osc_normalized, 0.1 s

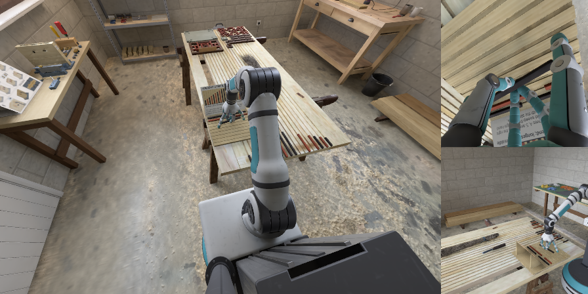R 683 -77 813, 0 0 -100, 99 13 0, 11, tips 0 -14 146, 93 -31 144, 8 11 145, -7 11 146, -90 -29 145. Base. Head -15 56. Camera 12 168 1538, 54 -14 -83, -26 -97 0

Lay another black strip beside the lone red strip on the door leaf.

[-0.078, -0.120, 0.006, -0.007, -0.007, 0.091, 1.00, 0.000, 0.000, 0.000, 0.000, 0.000, 0.000, 0.000, 0.000, 0.000, 0.000, 0.000, 0.000, 0.000, 0.000, 0.000, 0.000, 0.000, 0.000, 0.000, 0.000]
